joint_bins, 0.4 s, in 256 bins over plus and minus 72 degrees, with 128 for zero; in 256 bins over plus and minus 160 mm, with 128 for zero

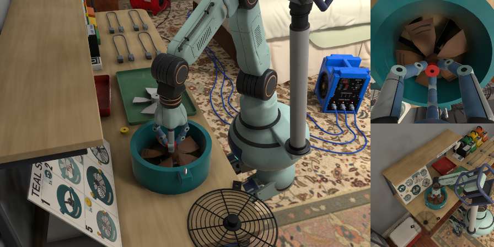R joints -36 3 103 -9 64 -97, 357 232 91, 0 -1 -100, -72 69 -1, 24, tips 0 -19 147, 18 10 147, -17 10 146. Torso joints 86. Base. Camera 529 974 772, -22 -75 -62, -96 27 1

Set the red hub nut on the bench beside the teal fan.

128 128 128 128 129 39 15 128 128 128 129 129 128 127 128 129 128 128 128 128
